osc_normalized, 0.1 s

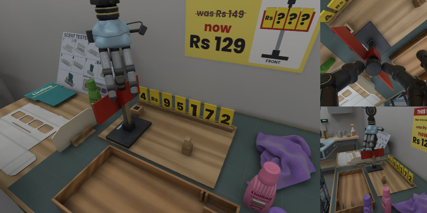R 562 -33 1086, -2 -2 -100, -51 -86 3, 32, tips 0 -30 175, 30 91 177, 0 26 177, -30 92 177. Camera 262 -505 1349, 58 58 -57, 68 -73 -5

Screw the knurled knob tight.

[0.000, 0.000, 0.000, 0.000, 0.000, 0.000, 0.39, 0.000, 0.000, 0.000, 0.000, -0.010, 0.000, 0.000, 0.014, -0.002, 0.000, -0.006, 0.002]
